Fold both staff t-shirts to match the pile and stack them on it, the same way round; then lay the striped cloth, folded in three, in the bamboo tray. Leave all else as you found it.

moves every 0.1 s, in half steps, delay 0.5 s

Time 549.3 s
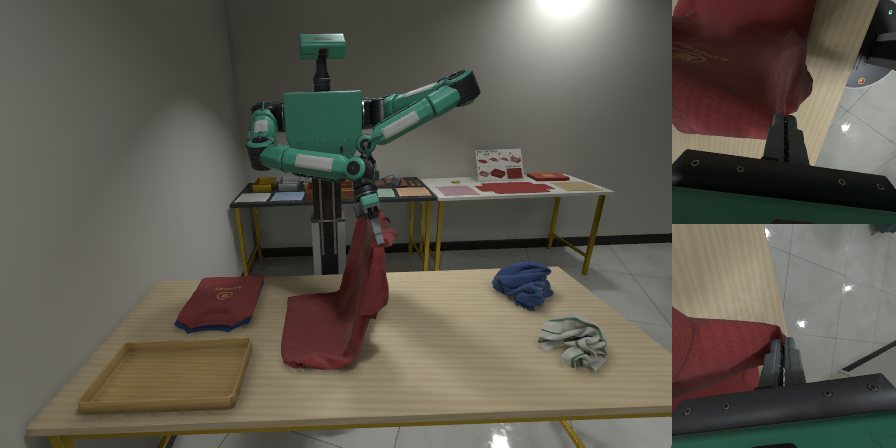C520 R526604475523585452497452413003e434549553 L524604569499600491497509600002e604503576

L501498502
L499498502
hold
hold
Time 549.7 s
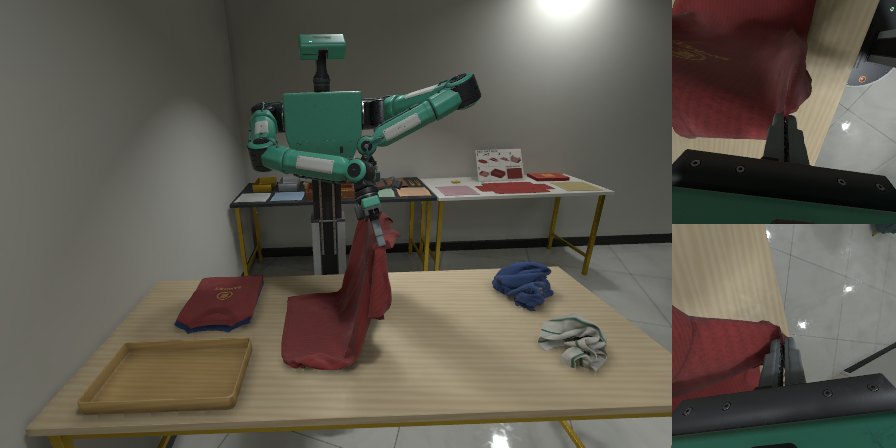C520 R526604475524585453496452412003e435550553 L524604569500600491498509600002e606505576

hold
hold
hold
hold
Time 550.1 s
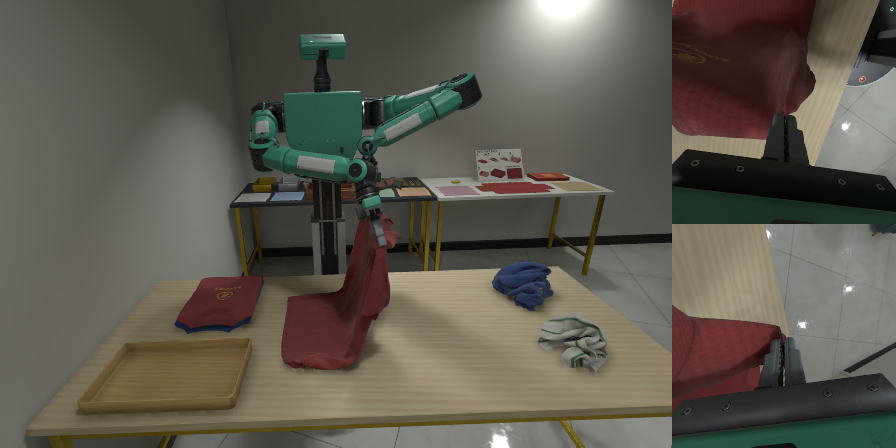C520 R527604475524585453497452412003e436549553 L524604569500600491497509600002e606505576

hold
hold
hold
hold
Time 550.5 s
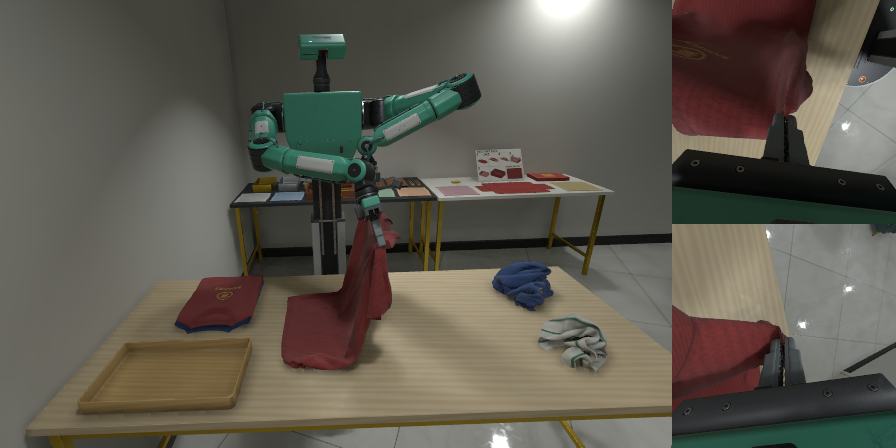C520 R526604475524585453497452412003e436549553 L524604569500600491498509600002e606505576

hold
hold
hold
hold
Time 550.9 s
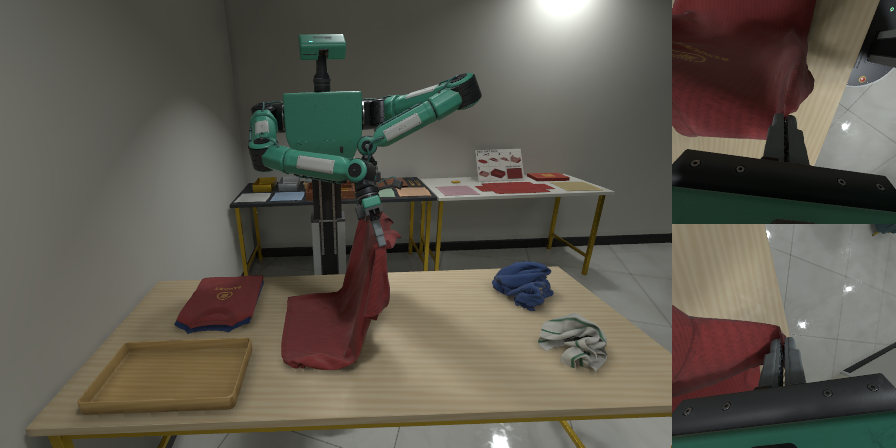C520 R526604475524585453497452412003e436549553 L524604569500600491498509600002e606505576

L495498503
R495498503 L493498502 B500501500
R493498502 L493498502 B500502500
R491498504 L491498502 B500504500
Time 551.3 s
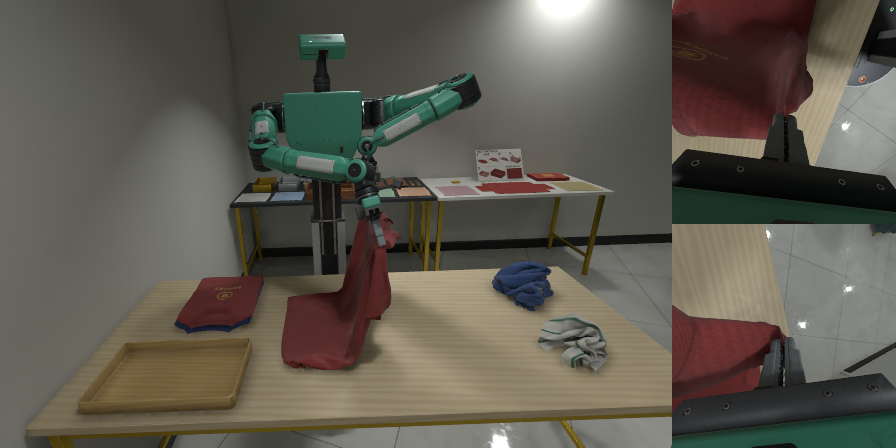C520 R526604475524585453497452412003e436549553 L524604569500600491498509600002e606505576

R489496503 L491498502 B500504500
R489496503 L489498503 B500505500
R487496503 L487498503 B500506500
R484498504 L483498502 B500507500
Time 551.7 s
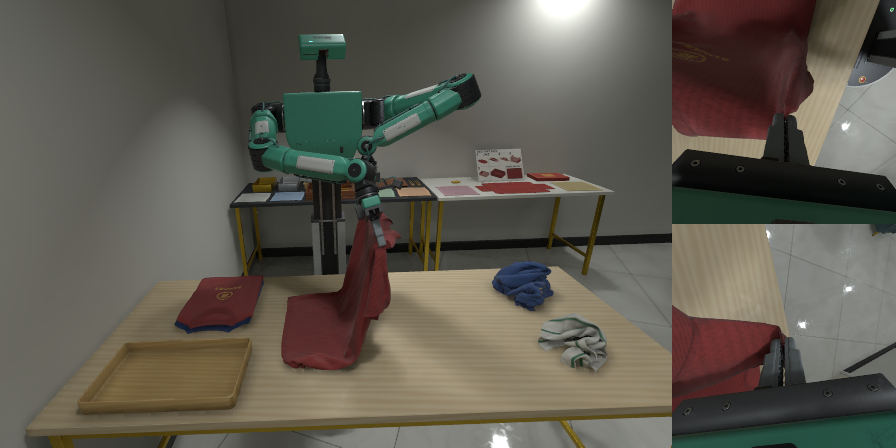C520 R526604475524585453497452412003e436550553 L524604569500600491497509600002e605505576

R481498503 L483498502 B500507500
R481498503 L481498503 B500508500
R479496503 L478498504 B500509500
R479496503 L478500504 B500510500
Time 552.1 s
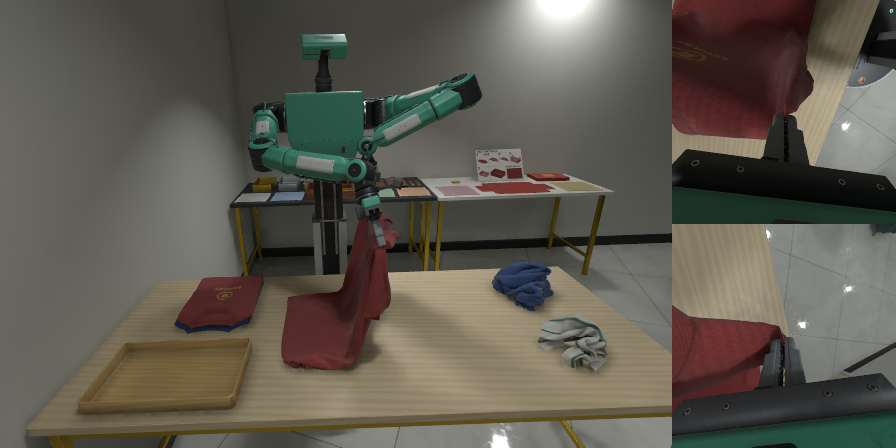C520 R526604475524585453497452412003e435550553 L524604569500600491497509600002e606505575

R477498502 L479500503 B500511500
R477498502 L477498502 B500512500
R477498502 L475498501 B500512500
R472496503 L472498503 B500512500
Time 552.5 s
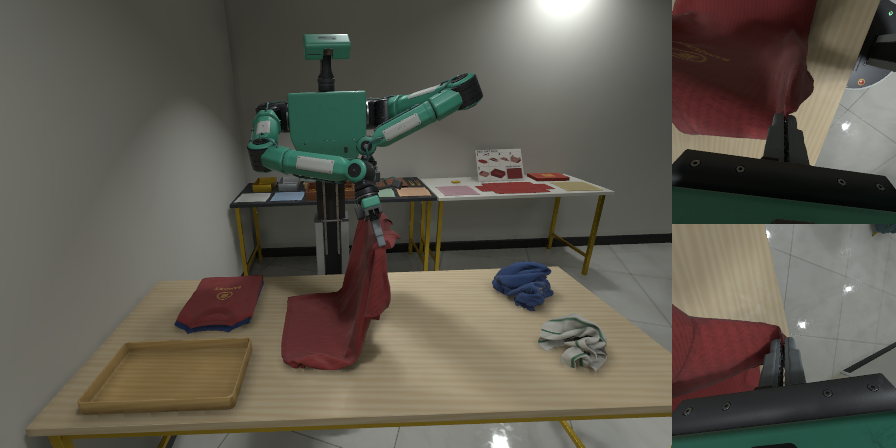C520 R526604475524585452497452412003e435550553 L524604569500600491497509600002e606506573

R470498502 L470498502 B500513500
R470498502 L470498502 B500514500
R468498502 L470498502 B500515500
R470496502 L470498502e469498483 B500515500
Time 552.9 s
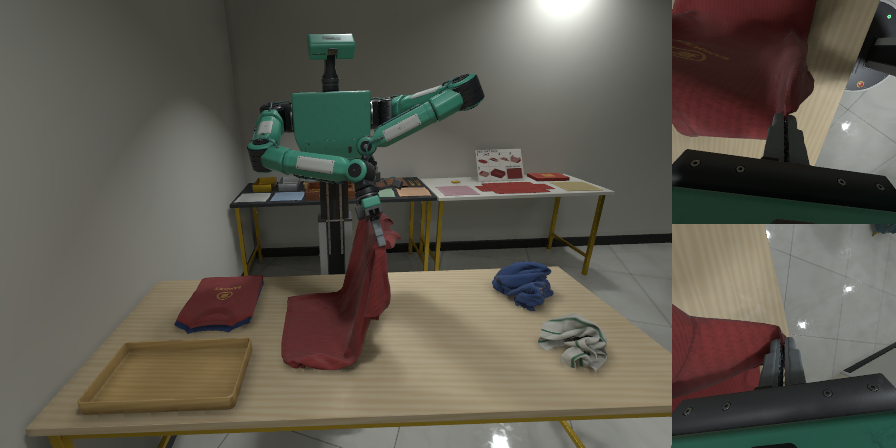C520 R527604475524585453497452412003e435550553 L524604569500600491498509600002e606506570

R468498502 L470498502e465496484 B500516500
R466498503 L466498503 B500516500
R464500503 L466500503 B500516500
R467496501 L467498501 B500517500
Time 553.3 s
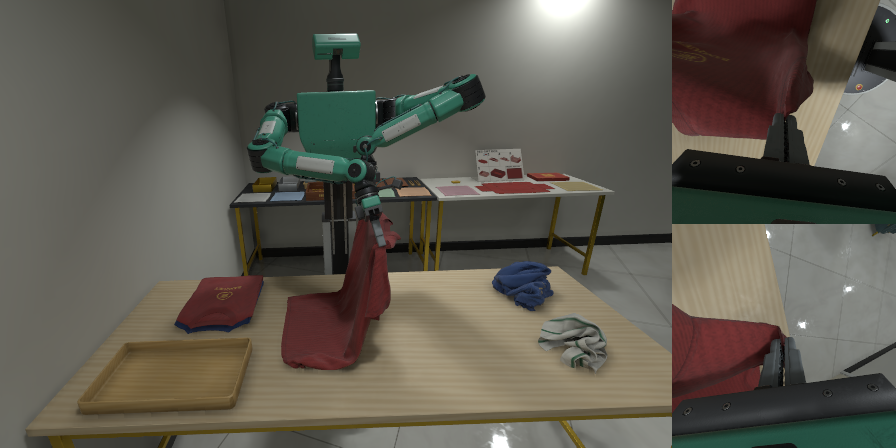C520 R526604475524585452496452412003e435550553 L524604569500600492498508600002e606507567

R465496501 L465498501 B500518500
R466498503 L464498503 B500518500
R466498503 L466498503 B500517500
R466498503 L464498503 B500517500
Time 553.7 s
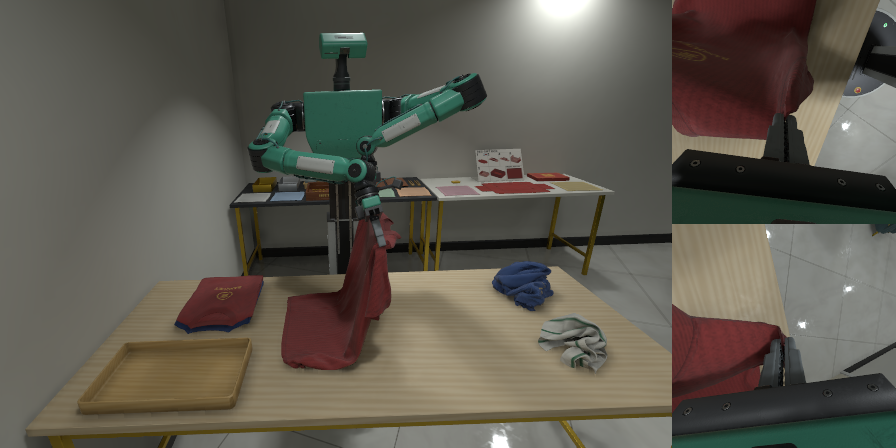C520 R526604475524585452497452412003e436550553 L524604569500600492498508600002e605506564

R462498502 L464498503 B500518500
R464498503 L462498502 B500518500
R463498500 L464498503 B500519500
R467498501 L464498503 B500518500
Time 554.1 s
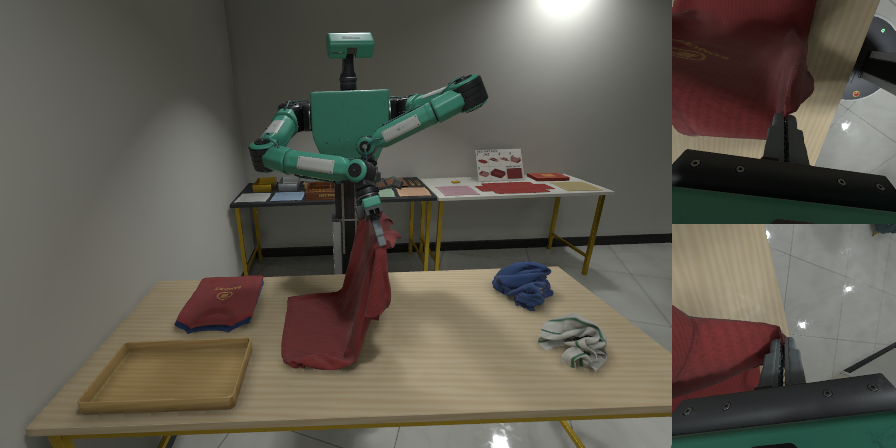C520 R526604475524585452496452412003e436550554 L524604569500600492497508600002e606507561

R464498503 L467498501e460500493 B500518500
R466496503 L467498501498498499500e460500493 B500518500
R462496502 L462498502 B500519500
R467498501 L464500503 B500518500
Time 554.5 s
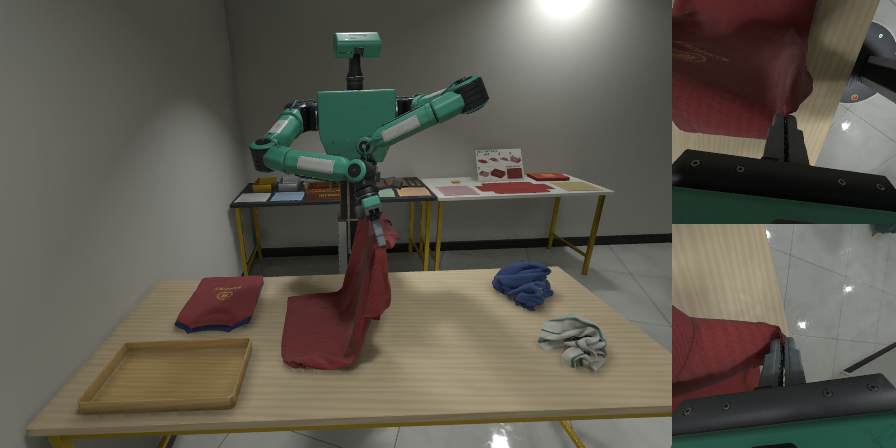C520 R526604475524585452497452412003e437550555 L524604569500600492498508600002e606508559

R467498501 L467500501 B501518500
R468498502 L468498502 B501518500
R467498501 L468498502 B500517500
R468498502 L468498502 B499516500
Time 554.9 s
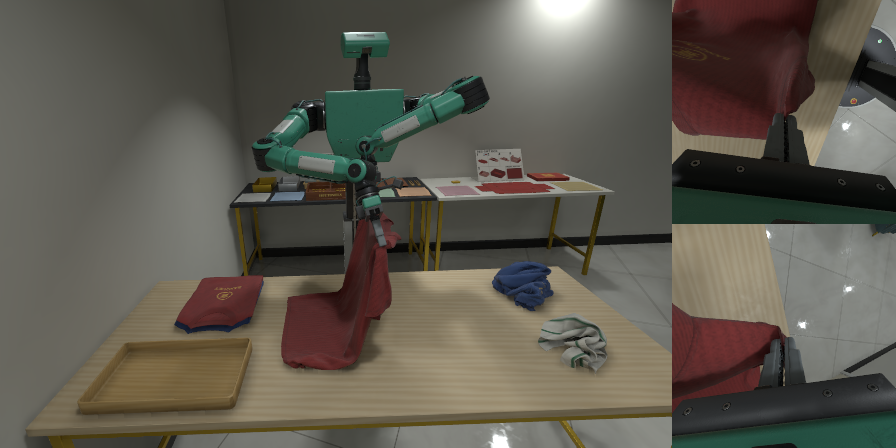C520 R527604475524585453496452412003e439550557 L524604569500600491497509600002e605508557

R466496503 L468498504 B500516500
R468494504 L467498506 B500517500
R470496502 L470498502e473500499 B500516500
R475498501 L473498501 B500515500
